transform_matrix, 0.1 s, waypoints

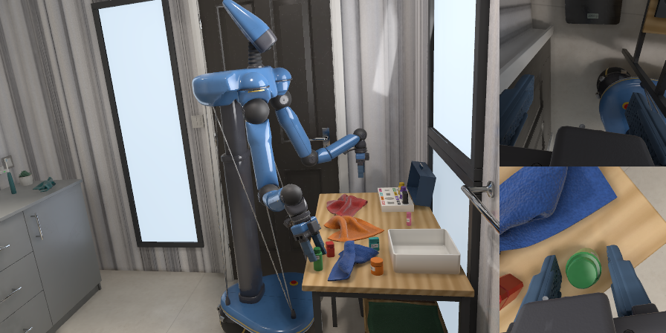R 378 -598 55, 38 -18 -91, -42 -91 0, 48. L 458 449 36, 0 0 -100, 0 -100 0, 94. Base. Camera 625 -1838 712, -34 91 -25, 94 32 -11
right matrix: 0.822 -0.422 0.382 0.378 -0.382 -0.906 -0.181 -0.598 0.422 0.003 -0.906 0.055; gripper: 0.048
left matrix: 1.000 0.000 0.000 0.458 0.000 -1.000 0.000 0.449 0.000 0.000 -1.000 0.036; gripper: 0.094
base: 0.000 0.000 0.000

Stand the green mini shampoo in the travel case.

right matrix: 0.826 -0.411 0.385 0.378 -0.373 -0.912 -0.174 -0.598 0.422 0.000 -0.907 0.055; gripper: 0.045
left matrix: 1.000 0.000 0.000 0.459 0.000 -1.000 0.000 0.450 0.000 0.000 -1.000 0.035
